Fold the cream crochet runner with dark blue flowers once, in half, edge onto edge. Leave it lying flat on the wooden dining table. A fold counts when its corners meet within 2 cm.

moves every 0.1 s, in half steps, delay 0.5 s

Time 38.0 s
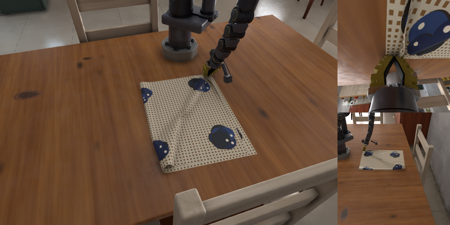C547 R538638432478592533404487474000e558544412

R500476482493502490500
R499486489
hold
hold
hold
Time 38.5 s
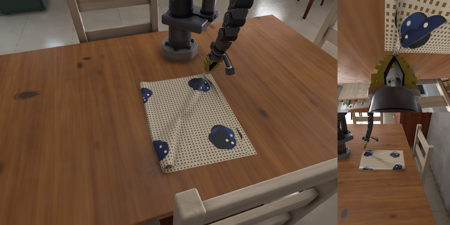C547 R538628428483595528404490475000e553534414

R483506498504500498500
R464512496508500498500
R451520497510500497500
R445528495507500496500
R454538495
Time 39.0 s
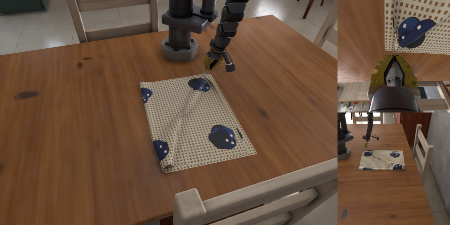C547 R538626426487596526403493476000e549529415

R471542497
R487536498
R497524499
R500512500
hold
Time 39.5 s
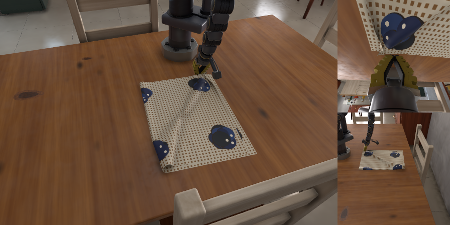C547 R527631425489594532403497476000e538535407

hold
hold
hold
R500502500
R502502499
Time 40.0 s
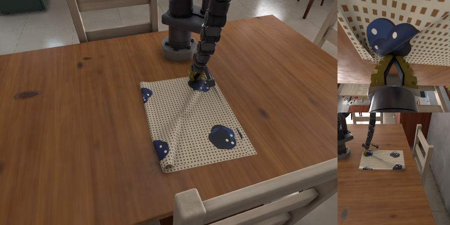C547 R524638425489594532403497476000e535543402

R504502500
R508502502
R510502502
R510502502
hold
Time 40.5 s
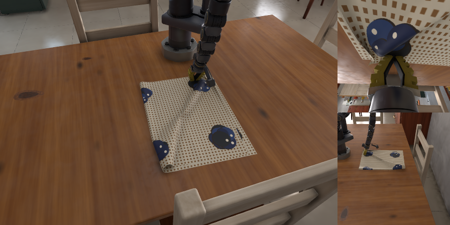C547 R525638425489594532403497476000e535543402

R503502501
R503502501
hold
hold
hold
